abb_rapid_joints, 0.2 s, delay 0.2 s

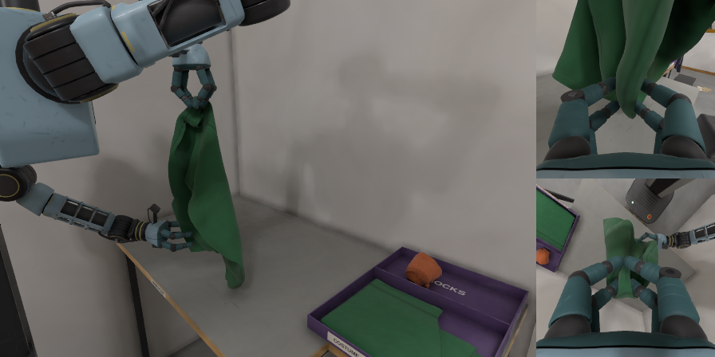R joints 115 33 -87 114 -64 96 139, 353 -64 550, 0 0 -100, -57 82 0, 0, tips 19 -10 128, 19 5 128, -19 9 129, -19 -10 130. L joints -23 13 -21 83 135 -38 -50, 357 32 158, 64 -77 -9, -77 -64 0, 19, tips 18 20 130, 19 -16 129, -19 -16 129, -19 16 129. Torso joints 935. Base. Camera -54 -747 574, 66 70 -27, 72 -69 -3
T_ROB_R: MoveAbsJ [114.6,32.6,-86.7,114.5,-64.2,96.4,139.1], vmax, fine, tool0;
T_ROB_R: g_MoveTo 0.0;
T_ROB_R: Set_thumb [18.7,-9.7,128.4];
T_ROB_R: Set_index [18.6,5.3,127.5];
T_ROB_R: Set_middle [-18.6,8.5,129.1];
T_ROB_R: Set_ring [-18.6,-10.2,129.5];
T_ROB_L: MoveAbsJ [-22.5,13.5,-21.0,83.2,134.7,-38.1,-49.7], vmax, fine, tool0;
T_ROB_L: g_MoveTo 19.4;
T_ROB_L: Set_thumb [18.4,20.0,129.7];
T_ROB_L: Set_index [18.6,-15.6,128.8];
T_ROB_L: Set_middle [-18.6,-15.7,128.8];
T_ROB_L: Set_ring [-18.6,15.7,128.7];
Set_torso [934.5];
Set_base [0.0,0.0,0.0];

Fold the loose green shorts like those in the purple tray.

T_ROB_R: MoveAbsJ [114.7,32.7,-86.6,114.5,-64.2,96.3,139.2], vmax, fine, tool0;
T_ROB_R: g_MoveTo 0.5;
T_ROB_R: Set_thumb [18.5,2.9,122.4];
T_ROB_R: Set_index [18.6,-13.3,116.6];
T_ROB_R: Set_middle [-18.6,-14.5,115.8];
T_ROB_R: Set_ring [-18.6,13.5,116.3];
T_ROB_L: MoveAbsJ [-22.6,13.6,-21.0,83.4,134.8,-38.1,-49.7], vmax, fine, tool0;
T_ROB_L: g_MoveTo 18.0;
T_ROB_L: Set_thumb [18.4,18.8,130.2];
T_ROB_L: Set_index [18.6,-17.1,129.9];
T_ROB_L: Set_middle [-18.6,-16.8,129.8];
T_ROB_L: Set_ring [-18.6,16.9,129.8];
Set_base [0.2,0.0,0.0];
